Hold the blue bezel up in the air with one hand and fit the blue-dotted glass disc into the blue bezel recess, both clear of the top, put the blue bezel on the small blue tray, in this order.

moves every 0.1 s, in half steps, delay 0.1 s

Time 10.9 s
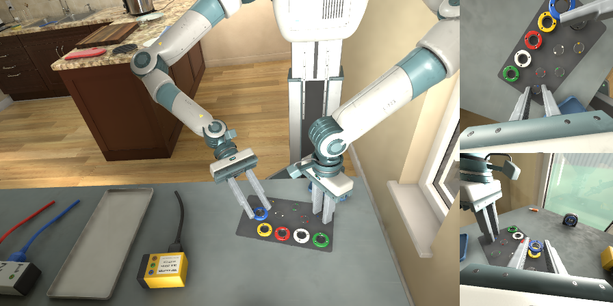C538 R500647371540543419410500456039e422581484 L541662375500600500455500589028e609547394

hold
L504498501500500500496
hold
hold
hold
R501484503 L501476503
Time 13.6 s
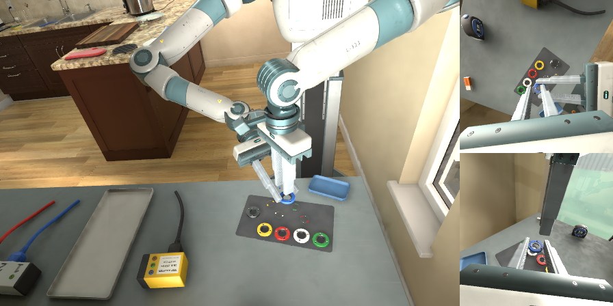C538 R518635372539543418410500457039e426577473 L515624369500600500457500590023e592529398

L515518524
L516532529
L515542524e505522497
L510546514e496524501
L506544508
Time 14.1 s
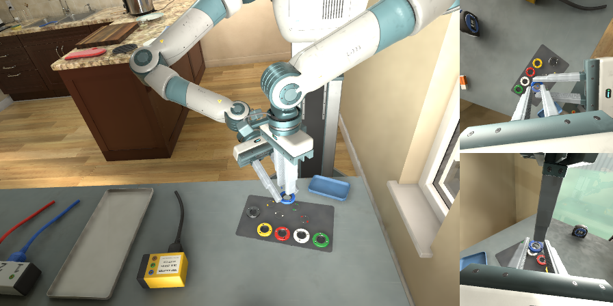C538 R518635372539543418410500457039e426577473 L517629373500600500457500590023e594531397

L503536505
L503526503
L503516503
L504508501
L504504501
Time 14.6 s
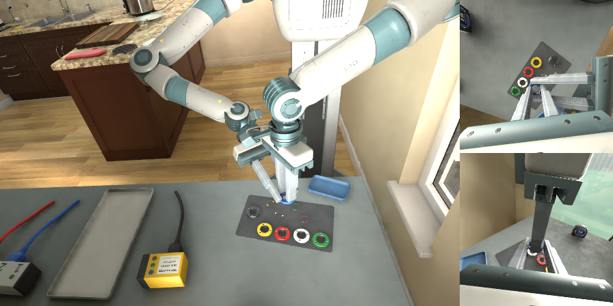C538 R518635372539543418410500457039e426576473 L517635374500600500457500590023e593534397

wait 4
L504500501
hold
hold
hold
L504500501500500500504
hold
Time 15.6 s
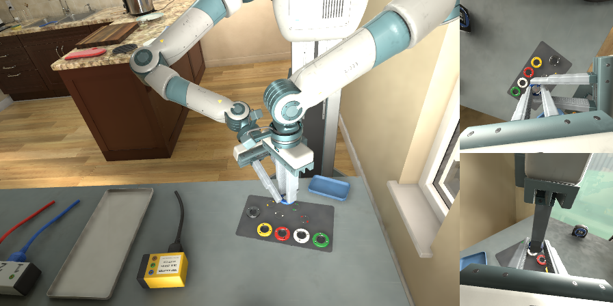C538 R518635372539543418410500457039e426577473 L518636374500600500457500590026e593535397

L504496501500500500505
hold
L504484501
L503466499
L506446496
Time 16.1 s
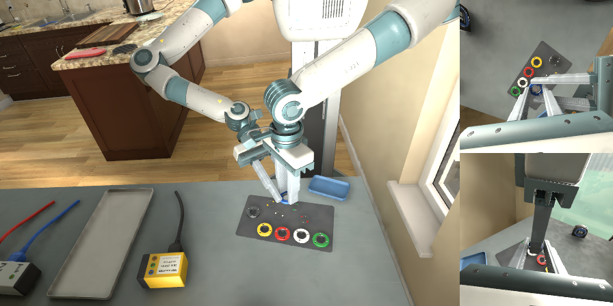C538 R518635372539543418410500457039e426576473 L518635373500600500457500590032e593534397

L509434486
L511438485
L511452485
L508470490
hold
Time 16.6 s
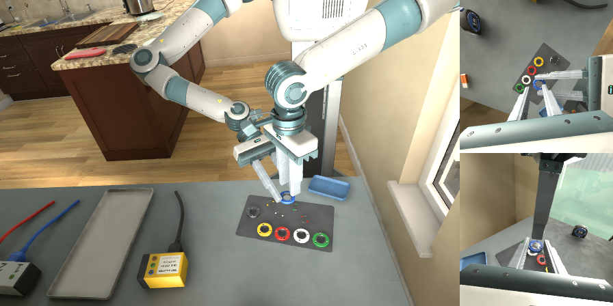C538 R518635372539543418410500457039e426576473 L519625371500600500457500590032e596529397

hold
hold
hold
R523504512499516502500 L518476521499500502522e516476497
R545508524497532501500 L532458536499500502538
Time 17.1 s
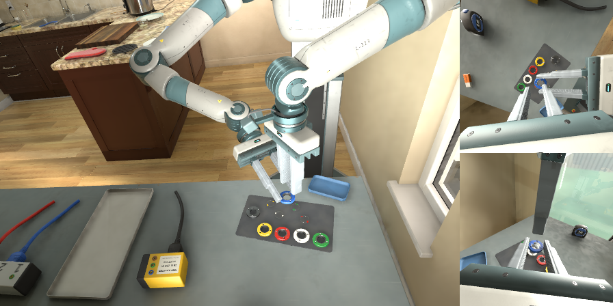C538 R518635372538543418409500458039e427577473 L519624371500600500457500590053e596528396

R573516540498550499500e594626479 L540448545
R586516550498564499500e637674489 L540450545
R592526559500574500500e679696495 L529462533
R590532564500578500500 L518478521501500498500
R588544566500568500500
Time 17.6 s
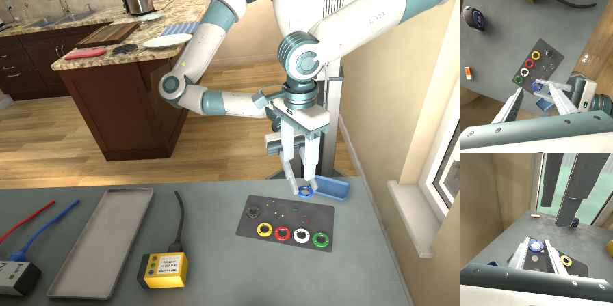C538 R532639379509542410400500490039e443599470 L525616377499600500457500590070e604519396

R586554565500552500500
R576556557500536500500
R562552548500524500500
R543540534500514500500
R528528522500508500500 L499498502
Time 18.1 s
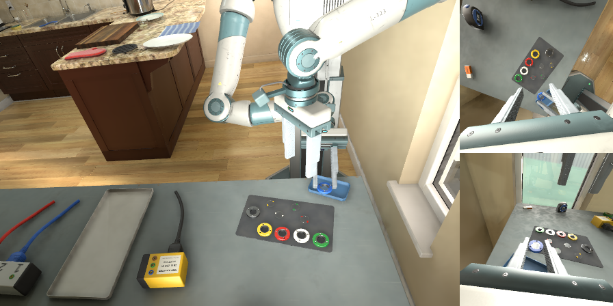C538 R547650390480542412402500522039e478623471 L526615378500600500457500590070e604518396

R516516514 L499498502
hold
hold
hold
hold
R505506523
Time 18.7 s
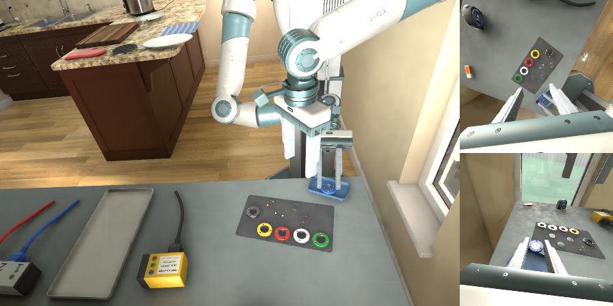C538 R549652392479542412403500523039e481624472 L526615378500600500457500590070e604519396

R507514541
R509522543
R506524532
R504528518
R501528509
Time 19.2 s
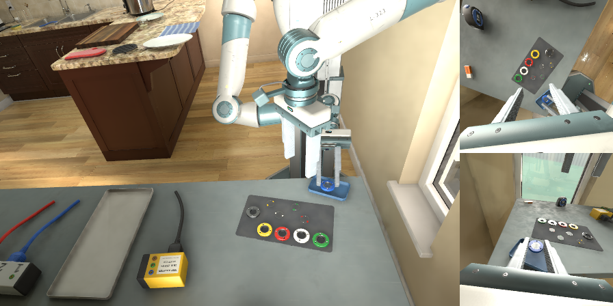C538 R550656398479542412403500523039e482627476 L526615378500600500457500590070e604519396

R501522504
R499514502
hold
hold
R501500503
